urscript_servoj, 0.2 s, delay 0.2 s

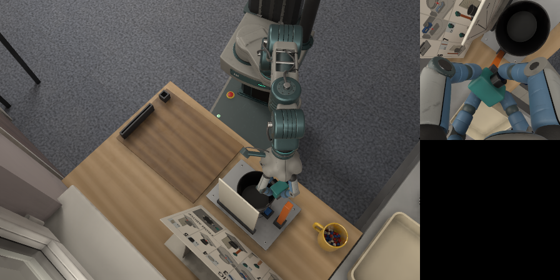R joints -52 31 22 64 -7 79 -124, 609 317 338, 25 12 -96, -87 47 -16, 43, tips 0 -29 157, 29 0 157, 0 33 157, -30 0 157. Torso joints 588. Base. Camera 967 345 1405, -34 -23 -91, -46 89 -5
servoj([-0.9015, 0.5359, 0.3764, 1.1111, -0.1230, 1.3756, -2.1707])
rq_move(187)
set_thumb([0.000, -0.029, 0.157])
set_index([0.029, 0.000, 0.157])
set_middle([0.000, 0.033, 0.157])
set_ring([-0.030, 0.000, 0.157])
set_torso([0.588])
set_base([0.000, 0.000, 0.0000])

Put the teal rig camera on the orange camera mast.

servoj([-0.8056, 0.3426, 0.5727, 0.8473, -0.1823, 1.4863, -2.2100])
rq_move(210)
set_thumb([0.000, -0.016, 0.152])
set_index([0.006, 0.001, 0.146])
set_middle([0.001, 0.009, 0.146])
set_ring([-0.009, 0.001, 0.147])
